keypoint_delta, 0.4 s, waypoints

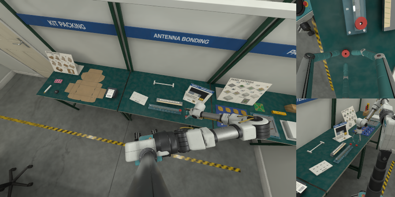R 443 1111 285, 0 100 0, 77 0 64, 40, tips 0 -26 200, 23 13 199, -23 14 200. Base. Camera 1158, -1 91 42, 100 1 0

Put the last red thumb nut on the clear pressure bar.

R498531501506500501500500495t500501499i500500500m500500500 B500500500
